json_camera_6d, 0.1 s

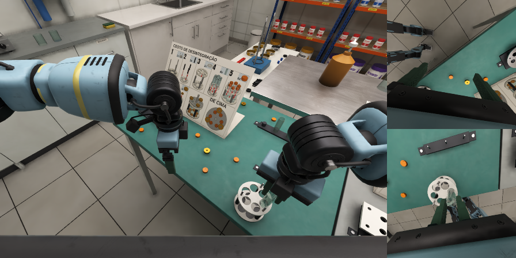R 199 165 422, 0 68 73, 76 47 -44, 23. L -59 68 498, 1 68 73, 1 -73 68, 110. Base. Head 0 47. Camera 560, 0 -68 -73
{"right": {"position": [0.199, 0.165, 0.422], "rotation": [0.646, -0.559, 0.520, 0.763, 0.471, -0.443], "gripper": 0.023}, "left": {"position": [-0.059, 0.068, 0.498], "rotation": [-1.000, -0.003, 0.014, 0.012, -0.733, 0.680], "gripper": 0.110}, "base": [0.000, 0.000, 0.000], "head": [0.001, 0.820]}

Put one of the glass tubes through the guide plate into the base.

{"right": {"position": [0.199, 0.179, 0.438], "rotation": [0.646, -0.559, 0.519, 0.763, 0.472, -0.441], "gripper": 0.000}, "left": {"position": [-0.059, 0.068, 0.498], "rotation": [-1.000, -0.003, 0.014, 0.012, -0.733, 0.680], "gripper": 0.110}, "base": [0.000, 0.000, 0.000], "head": [0.001, 0.821]}
